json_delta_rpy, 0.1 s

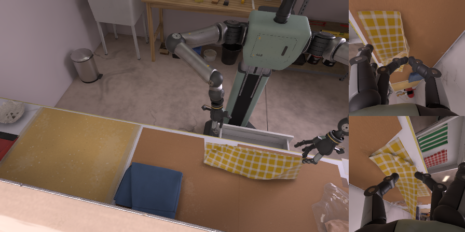R 517 -200 985, 20 23 -95, -93 36 -11, 34, tips 0 -27 145, 23 103 129, 0 25 146, -23 102 130. L 642 206 1053, 25 -34 -91, 97 2 26, 0, tips 0 10 145, 23 -78 145, 0 -3 145, -23 -78 145. Base. Camera 1230 -285 1979, -59 -14 -79, -23 97 1

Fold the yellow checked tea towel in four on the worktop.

{"right": {"position": {"x": -0.4, "y": 0.7, "z": -0.4}, "rotation": {"roll": 0.9, "pitch": 0.3, "yaw": -2.9}}, "left": {"position": {"x": 1.8, "y": -1.1, "z": 3.5}}}
